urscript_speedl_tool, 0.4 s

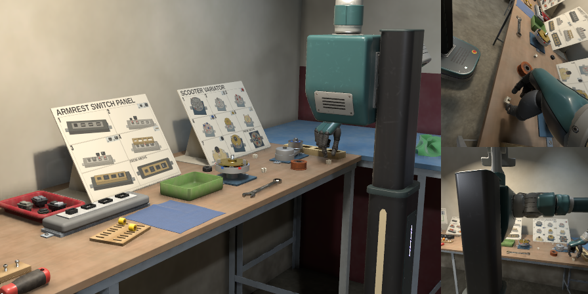R 398 474 2146, 1 100 -1, -77 0 -64, 14, tips 15 26 124, 15 67 126, 6 43 75, -10 40 66, -22 39 59. Base. Camera 515, 0 21 98, 100 0 0

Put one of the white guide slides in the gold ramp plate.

speedl(in_tool([-0.001, 0.001, 0.045, 0.00, 0.00, 0.00]), a=5)
rq_move(217)
set_thumb([0.000, 0.000, 0.000])
set_index([0.000, 0.000, 0.000])
set_middle([0.000, 0.000, 0.000])
set_ring([0.000, 0.000, 0.000])
set_little([0.000, 0.000, 0.000])
set_base([0.000, 0.000, 0.000])
